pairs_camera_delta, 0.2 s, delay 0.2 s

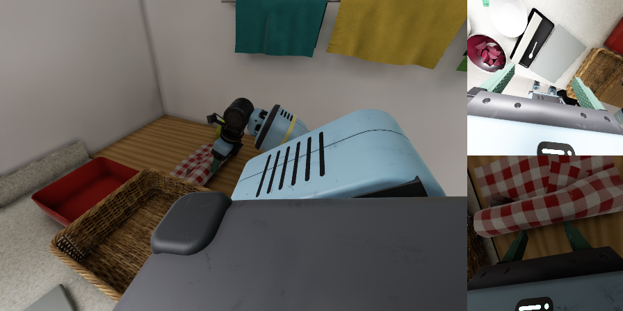R -47 26 708, -30 67 68, 45 -53 72, 70. L -420 76 -44, 0 81 59, 31 -56 77, 110. Base. Head -72 36. Camera 1390, 0 -81 -59

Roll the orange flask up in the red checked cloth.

R: position x=-16 y=-11 z=+3 rotation rx=-0.1 ry=-0.1 rz=+0.0 | base forward=+0 left=+0 turn_left=+0.0
